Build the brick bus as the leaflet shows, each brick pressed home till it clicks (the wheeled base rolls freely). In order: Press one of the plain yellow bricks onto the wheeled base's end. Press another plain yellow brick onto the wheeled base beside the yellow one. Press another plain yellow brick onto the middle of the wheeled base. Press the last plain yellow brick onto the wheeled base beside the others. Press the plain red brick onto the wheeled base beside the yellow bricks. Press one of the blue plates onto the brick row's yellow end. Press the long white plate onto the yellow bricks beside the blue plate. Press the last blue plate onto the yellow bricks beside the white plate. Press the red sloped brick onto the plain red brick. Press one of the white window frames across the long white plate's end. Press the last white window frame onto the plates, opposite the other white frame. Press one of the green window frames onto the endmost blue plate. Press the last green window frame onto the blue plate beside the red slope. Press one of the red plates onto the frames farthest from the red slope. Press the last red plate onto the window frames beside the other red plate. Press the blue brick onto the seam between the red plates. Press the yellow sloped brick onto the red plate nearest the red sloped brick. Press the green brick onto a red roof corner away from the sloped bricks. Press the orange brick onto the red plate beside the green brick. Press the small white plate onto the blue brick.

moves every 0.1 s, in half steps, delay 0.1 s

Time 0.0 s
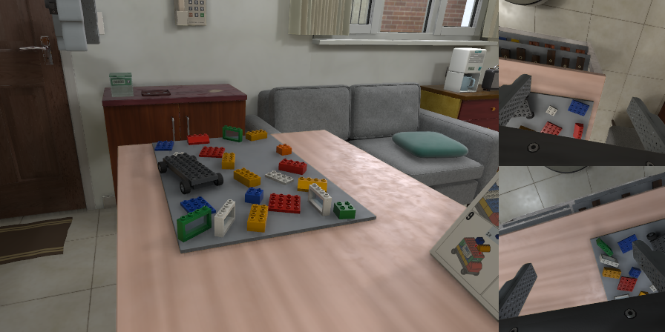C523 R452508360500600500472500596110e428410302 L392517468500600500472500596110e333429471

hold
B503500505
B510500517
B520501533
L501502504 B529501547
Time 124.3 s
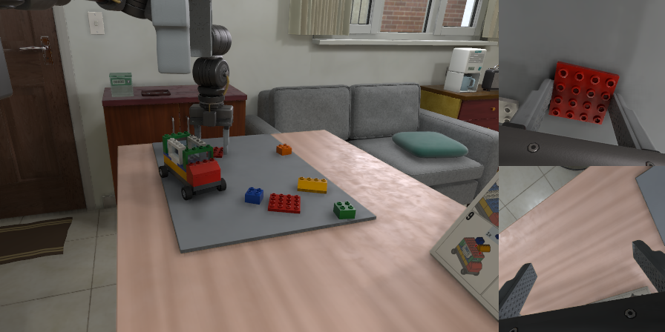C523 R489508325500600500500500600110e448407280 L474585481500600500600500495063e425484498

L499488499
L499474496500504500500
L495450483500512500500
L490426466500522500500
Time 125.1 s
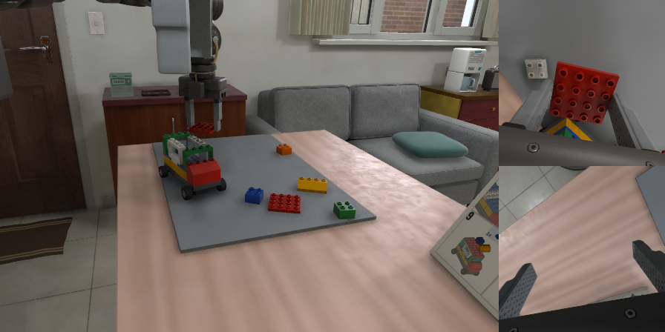C523 R489508325500600500500500600110e449407281 L469560464501600500591499458063e422476498

L462448388500574503500e552444474
L465476404500564503500e555462471
L473500427499548501500
L481518450499532501500
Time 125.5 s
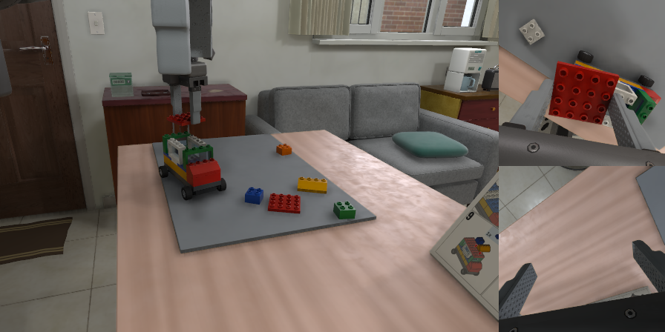C523 R489508324500600500500500600110e449407281 L463554444500600501563501422063e433468493

L491526473499516501500
L496526490499508501500
L499516499
L500506500
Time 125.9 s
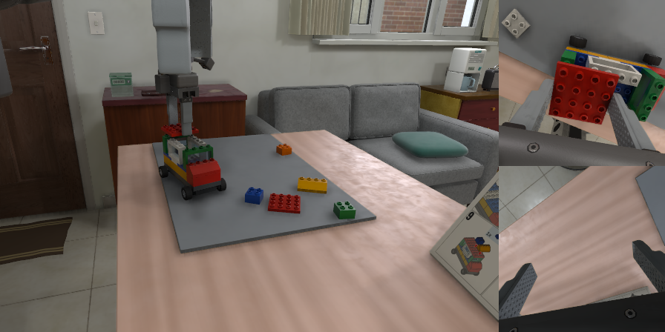C523 R489508325500600500500500600110e449406281 L461558441500600500557500418063e436469492

hold
L499500499
hold
L501504499
L501508499
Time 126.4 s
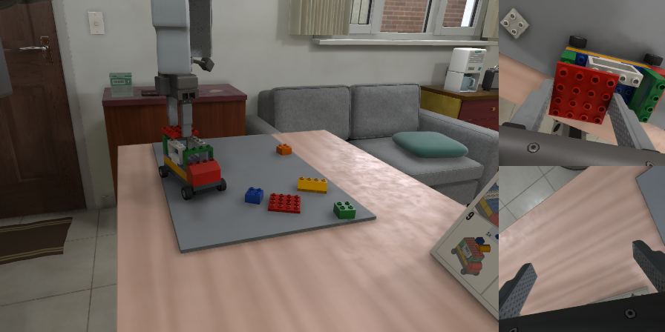C523 R489508325500600500500500600110e449406281 L461559441500600500557500418063e437470492

L501510499
L501508499
L503504500
L501504501
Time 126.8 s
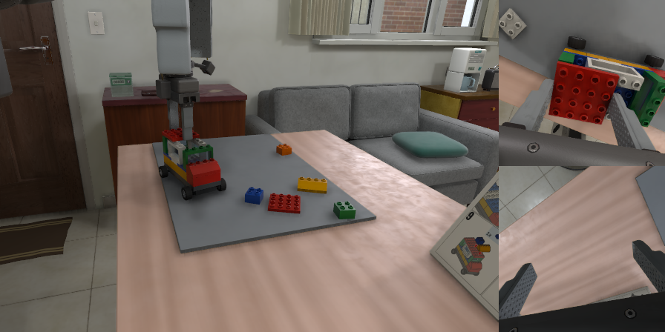C523 R489508325500600500500500600110e449406280 L462560441500600500557500418063e437470491

hold
L499506501
hold
hold
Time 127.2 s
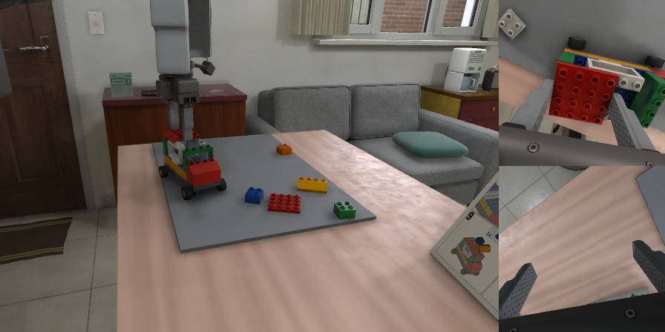C523 R489508325500600500500500600110e449406281 L462561441500600500557500418063e437471491

L500512503
L500518503
L498522504
L498524504
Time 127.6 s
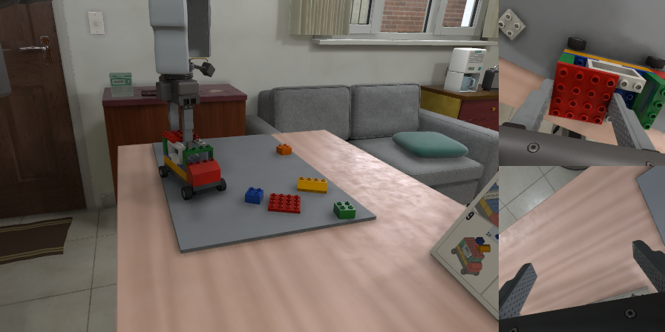C523 R489508324500600500500500600110e449406281 L462561441500600500557500418063e437471491

hold
hold
L498524504
hold
hold
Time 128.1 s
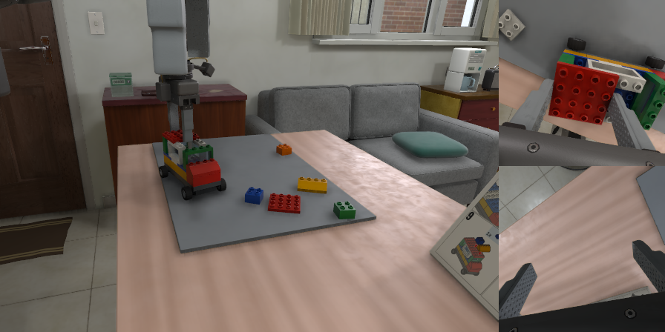C523 R489508324500600500500500600110e449407281 L462561441501600500557500418063e437471492

hold
hold
hold
L498512504
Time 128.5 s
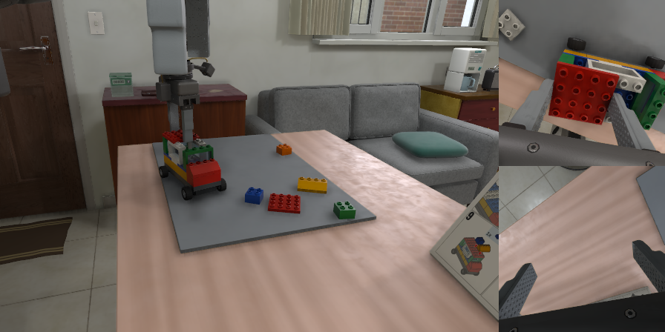C523 R489508324500600500500500600110e449407281 L462561441501600500557500418063e437471492

L499504501499498501513
L500500500
L500500500500500500500
L499500499
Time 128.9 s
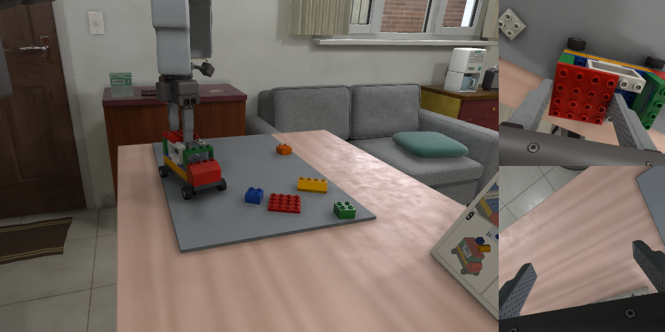C523 R489508325500600500500500600110e449407281 L462562441500600500557500418076e437471492

L499496499
L500486497
L503476497
L514468492500506500500
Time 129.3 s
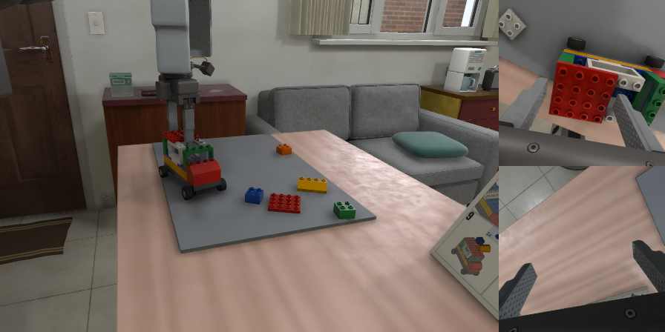C523 R489508325500600500500500600110e449406280 L462560441501600500557500418076e437470492

L530468483500512500500
L553478469501520501500e549472468
L575494457501526501500e570476452
L597510445500534500500e584486435
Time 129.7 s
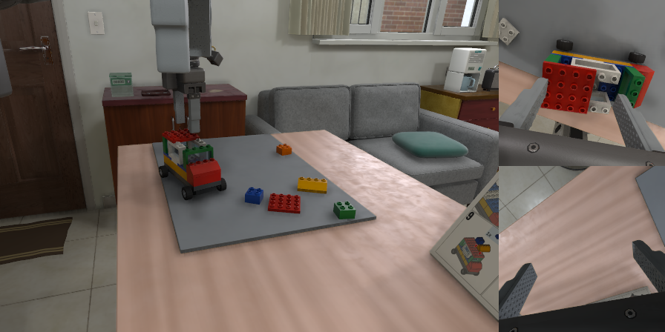C523 R489507325500600500500500600110e449406281 L470554437500600500548500412076e446465485

L610524439500538500500e592498423
L616538436500540500500
L617554435499542499500
L616568433499542499500
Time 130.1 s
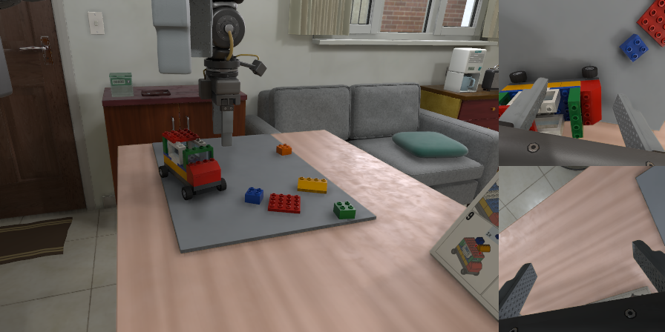C523 R489508325500600500500500600110e449406281 L492560424499600500523501403076e465467468

L610574439499540499500
L597570445500536497500
L578558458500528497500e545534420
L553538472500520497500
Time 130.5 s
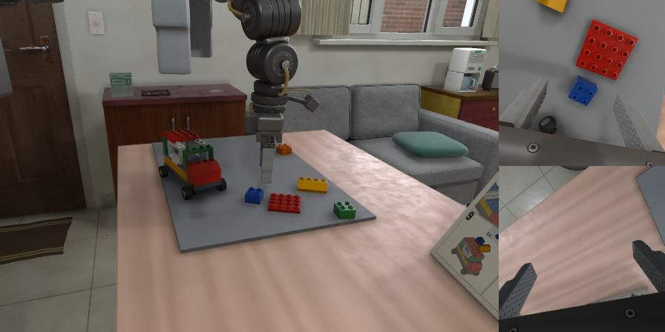C523 R489508325500600500500500600110e449407281 L515576411499600500494500400076e478476449

L533522483500512497500
L516510493
hold
L500502503500500500500
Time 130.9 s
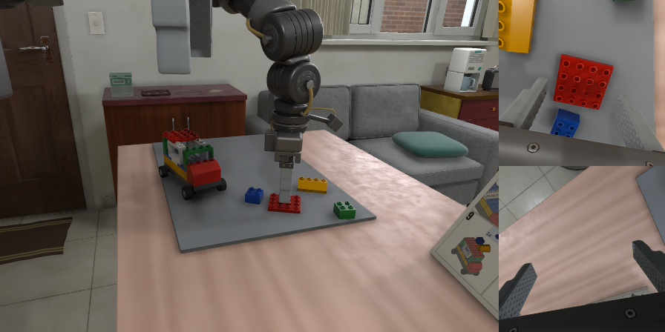C523 R489508325500600500500500600110e448407280 L520579409500600500489500401076e480478444

L499500501
hold
L499510499
L500528500
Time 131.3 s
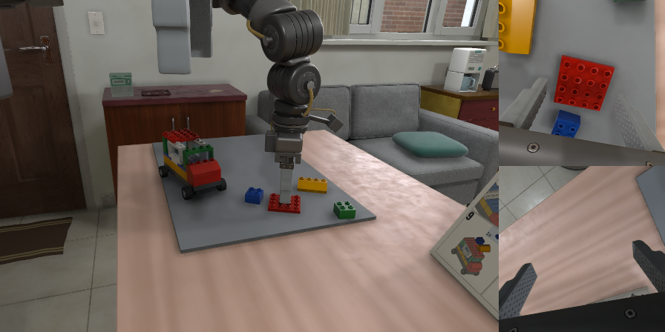C523 R489508325500600500500500600110e448407280 L520579409500600500488500401076e480479444

L500536500500502500500
L501530501
L500518500500500500475
hold
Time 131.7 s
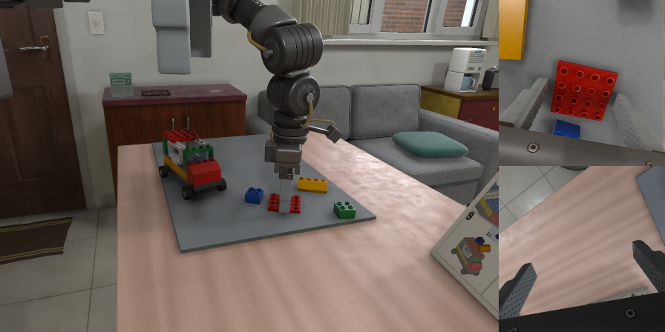C523 R489508325500600500500500600110e448407280 L520585409500600500488500401076e481483443

L499500499
hold
L500494500
L500482500
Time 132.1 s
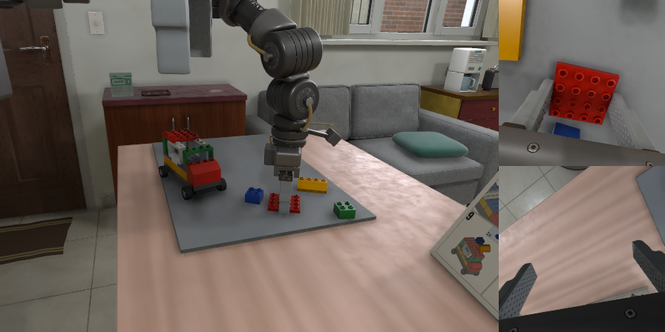C523 R489508325500600500500500600110e448407280 L520585409500600500488500401063e481483443

L491460503500504500500
L477434508500512500500
L457412518500522500500
L435402525500532500500
